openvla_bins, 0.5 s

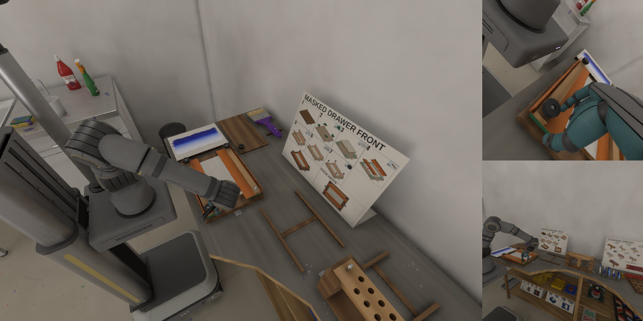R -93 162 749, 5 71 71, -50 -60 63, 26, tips 13 14 104, 13 68 105, 6 37 63. Base. Camera 703, -5 -71 -71

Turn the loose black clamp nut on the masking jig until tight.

120 137 120 128 128 128 75 128 128 128 127 127 127 128 128 128 128 128 128
